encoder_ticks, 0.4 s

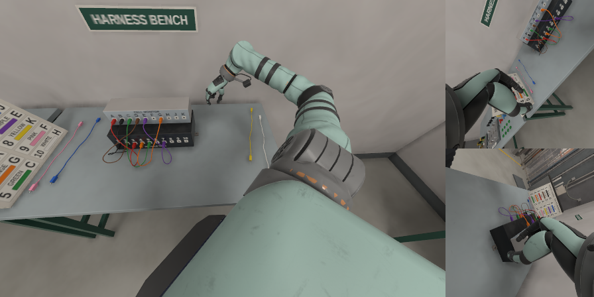R joints 17 77 -3 90 130 -87 -39, 441 -452 243, 18 -9 -98, 42 91 0, 15, tips 13 20 104, 12 59 105, 6 36 62. L joints 66 87 -51 105 112 -69 7, 499 325 353, 17 18 -97, -72 70 0, 15, tips 13 -20 104, 13 -59 105, 5 -36 62. Torso joints 359. Base. Head -49 51. Camera 57 -57 632, 39 -47 -79, -75 -66 2
2237,2921,2012,3069,3527,1055,1600,15,13,20,104,12,59,105,6,36,62,2802,3043,1469,3248,3325,1269,2123,15,13,-20,104,13,-59,105,5,-36,62,359,0,0,2048,1493,2634

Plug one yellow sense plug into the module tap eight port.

2237,2930,1944,3092,3511,1004,1435,15,13,20,104,13,59,105,6,36,62,2804,3044,1469,3247,3326,1267,2123,15,13,-19,105,13,-58,105,5,-37,62,358,0,0,2048,1493,2634
